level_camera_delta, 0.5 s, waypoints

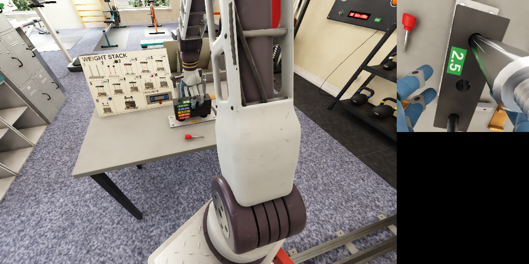R -32 404 607, 1 100 0, -52 0 86, 78, tips 18 -47 146, 18 47 147, -18 47 147, -18 -47 147. Base. Head -41 46. Camera 1329, 0 72 69, 100 0 0

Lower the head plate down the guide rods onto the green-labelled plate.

R500472500500500500499t500499500i500500500m500500500r500500500 B500500500
